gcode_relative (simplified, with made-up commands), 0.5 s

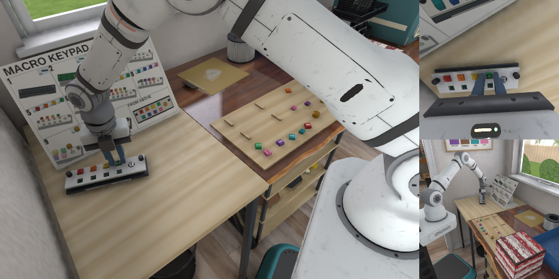R 676 82 42, 1 0 -100, -70 -71 -1, 20. Base. Camera 202 366 577, 37 -61 -70, -87 -49 -4

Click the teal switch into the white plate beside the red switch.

G91 G1 X-41.9 Y-36.9 Z30.5 A-0.1 B0.1 C3.1 S23.5
